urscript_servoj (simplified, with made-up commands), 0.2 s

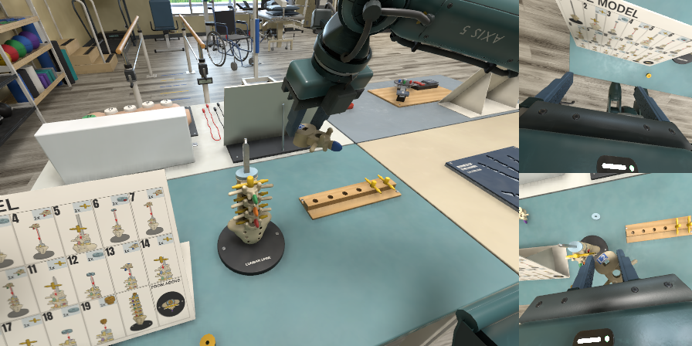R joints 118 57 -91 117 -87 89 55, 452 -220 330, 42 3 -90, 9 -100 1, 40. L joints 148 60 -117 108 -57 106 -135, 361 298 380, 0 0 -100, 0 -100 0, 110. Torso joints 324. Base. Head -18 38. Camera 111 -27 525, 75 -24 -62, -31 -95 0
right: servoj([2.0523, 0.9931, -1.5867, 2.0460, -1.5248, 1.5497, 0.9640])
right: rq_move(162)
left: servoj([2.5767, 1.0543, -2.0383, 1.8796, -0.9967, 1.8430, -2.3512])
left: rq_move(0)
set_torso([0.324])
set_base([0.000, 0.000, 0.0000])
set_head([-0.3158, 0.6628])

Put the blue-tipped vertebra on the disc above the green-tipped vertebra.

right: servoj([2.0917, 0.8512, -1.5849, 1.9834, -1.5195, 1.6251, 1.2094])
right: rq_move(185)
left: servoj([2.5769, 1.0536, -2.0379, 1.8776, -0.9959, 1.8436, -2.3523])
